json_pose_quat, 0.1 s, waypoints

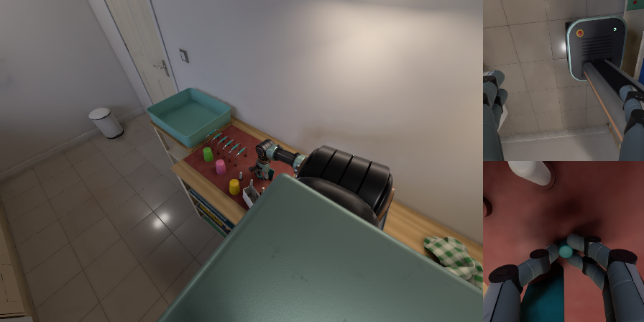R 350 -536 889, 0 0 -100, 95 -32 0, 7, tips 0 -13 145, 12 12 147, -12 11 147. L 145 259 947, -5 -4 -100, -16 -99 4, 126, tips 0 75 145, 12 -74 147, -12 -74 147. Base. Head -50 51. Camera 99 -60 1682, 40 -48 -78, -77 -64 0
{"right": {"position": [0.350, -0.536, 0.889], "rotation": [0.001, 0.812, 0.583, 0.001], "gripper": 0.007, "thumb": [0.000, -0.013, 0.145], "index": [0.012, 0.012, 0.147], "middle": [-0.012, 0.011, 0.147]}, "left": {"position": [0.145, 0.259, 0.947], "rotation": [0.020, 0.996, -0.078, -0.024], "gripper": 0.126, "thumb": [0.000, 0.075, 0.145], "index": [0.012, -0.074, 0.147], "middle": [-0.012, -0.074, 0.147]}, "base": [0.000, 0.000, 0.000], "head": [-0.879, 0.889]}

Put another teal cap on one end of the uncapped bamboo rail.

{"right": {"position": [0.350, -0.536, 0.929], "rotation": [0.002, 0.812, 0.583, -0.002], "gripper": 0.000, "thumb": [0.000, -0.007, 0.143], "index": [0.012, 0.008, 0.145], "middle": [-0.012, 0.007, 0.145]}, "left": {"rotation": [0.018, 0.997, -0.079, -0.019]}, "base": [0.000, 0.000, 0.001], "head": [-0.866, 0.888]}
